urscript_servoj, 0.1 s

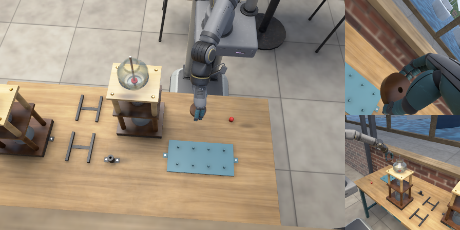R joints -12 22 -31 98 37 31 -38, 565 -87 335, 0 1 -100, 100 -4 0, 51, tips 12 4 105, 18 68 105, 3 69 105. Torso joints 577. Base. Camera 1024 -179 1206, -45 0 -90, -6 100 3
servoj([-0.2162, 0.3796, -0.5472, 1.7098, 0.6466, 0.5377, -0.6567])
rq_move(92)
set_thumb([0.012, 0.004, 0.105])
set_index([0.018, 0.068, 0.105])
set_middle([0.003, 0.069, 0.105])
set_torso([0.577])
set_base([0.000, 0.000, 0.0000])

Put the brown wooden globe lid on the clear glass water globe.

servoj([-0.1603, 0.3258, -0.6242, 1.6261, 0.5809, 0.6860, -0.6275])
rq_move(138)
set_thumb([0.013, 0.025, 0.103])
set_index([0.017, 0.055, 0.103])
set_middle([0.003, 0.061, 0.104])
